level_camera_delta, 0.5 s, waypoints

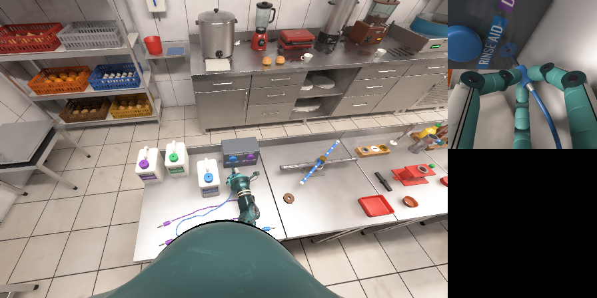R 53 791 437, -21 58 79, 8 81 -58, 11, tips 0 -10 148, 14 8 150, -14 8 150. Base. Camera 829, 0 79 61, 100 0 0

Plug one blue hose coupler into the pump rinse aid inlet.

R498500513501500500489t500505497i473490482m527491483 B500500500
